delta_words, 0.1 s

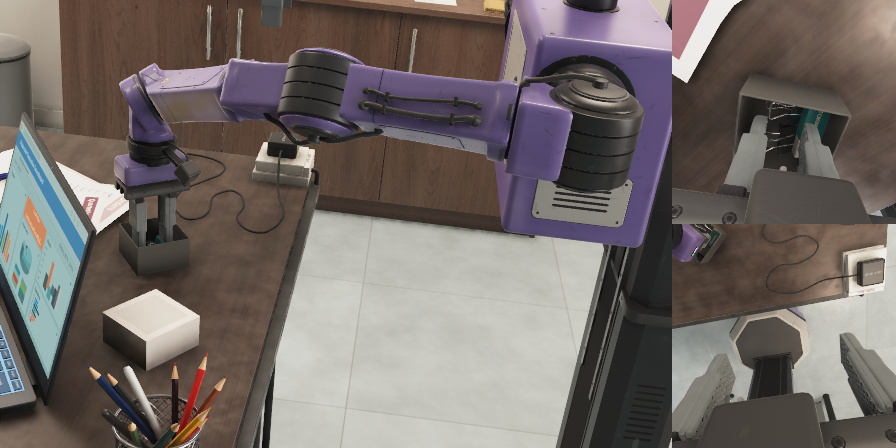R -50 386 1409, 0 100 0, 10 0 100, 94. L -205 695 1266, 1 100 -3, 85 0 52, 30. Camera 1484, 4 46 89, 100 -9 0

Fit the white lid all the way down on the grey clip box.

R right 0 L up 24 near 1
